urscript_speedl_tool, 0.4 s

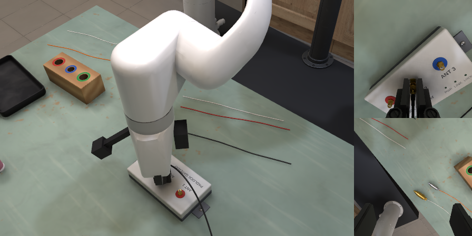R -116 363 716, 14 99 -10, -98 12 -15, 89. L -80 591 406, 0 100 0, -4 0 100, 7. Camera 653, -6 74 67, 100 9 0

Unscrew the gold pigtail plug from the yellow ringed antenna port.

speedl(in_tool([0.000, 0.000, 0.000, 0.00, 0.00, 0.00]), a=5) # right
rq_move(0) # right
speedl(in_tool([0.000, 0.000, 0.000, -0.01, -0.01, 0.40]), a=5) # left
rq_move(205) # left
